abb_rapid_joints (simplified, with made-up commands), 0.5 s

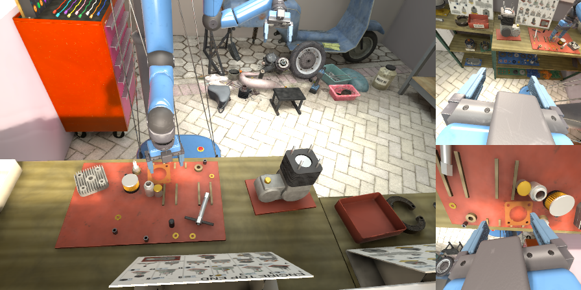R joints 56 -2 98 0 -102 -12, 262 -487 94, -5 8 -100, -70 -71 -2, 92. L joints 30 -6 126 63 -111 -68, 408 189 317, 33 -77 -54, -92 -39 0, 94. Torso joints 814. Base. Camera 612 -946 803, -24 65 -72, 90 43 8
T_ROB_R: MoveAbsJ [56.3,-1.5,98.5,0.2,-102.2,-11.6], v10, fine, tool0;
T_ROB_R: g_MoveTo 91.6;
T_ROB_L: MoveAbsJ [29.9,-6.0,125.6,63.1,-110.8,-67.6], v10, fine, tool0;
T_ROB_L: g_MoveTo 94.0;
Set_torso [814.1];
Set_base [0.0,0.0,0.0];

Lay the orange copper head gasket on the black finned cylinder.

T_ROB_R: MoveAbsJ [61.3,-4.4,96.1,-0.6,-97.4,-7.1], v100, fine, tool0;
Set_base [-0.1,0.0,0.0];
